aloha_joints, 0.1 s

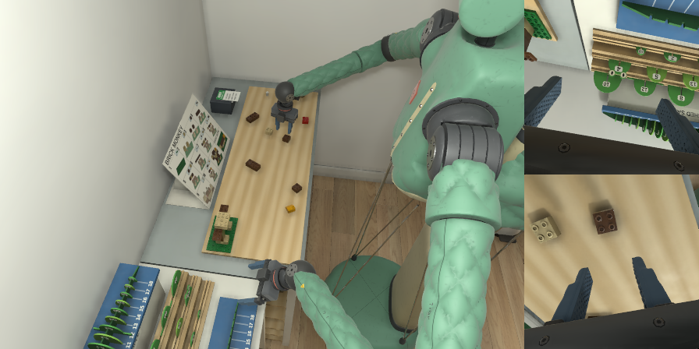R joints 11 56 -38 110 50 -82 -39, 575 -399 880, 0 0 -100, -97 23 0, 48. L joints -3 71 -45 128 -13 -49 85, 533 392 951, 77 0 -64, 0 100 0, 110. Torso joints 945. Base. Camera 358 891 2112, 16 -62 -77, -97 -23 -1
[-0.061, 1.247, -0.783, 2.226, -0.227, -0.857, 1.487, 1.00, 0.200, 0.974, -0.666, 1.912, 0.875, -1.423, -0.685, 0.43, 0.945, 0.000, 0.000, 0.000]

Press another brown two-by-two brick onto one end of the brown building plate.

[-0.060, 1.246, -0.783, 2.225, -0.225, -0.857, 1.486, 1.00, 0.158, 0.994, -0.659, 1.846, 0.879, -1.341, -0.716, 0.43, 0.945, 0.000, 0.000, 0.000]
